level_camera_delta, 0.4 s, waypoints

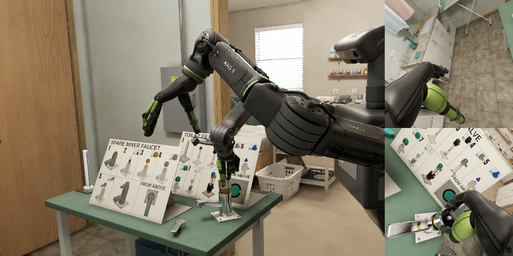R 102 430 1325, -2 100 -1, 29 1 96, 40, tips 15 20 124, 23 75 125, 6 75 125, -10 42 56, -22 42 51. L -54 151 890, 0 100 0, 100 0 -10, 96, tips 15 12 123, 21 -106 124, 4 -106 125, -13 -107 122, -28 -104 102. Base. Camera 572, -1 16 99, 100 5 0

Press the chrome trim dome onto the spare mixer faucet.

R501514500501500498485t506548478i497473492m499474490r500500500l500500500 L500500501 B500500500
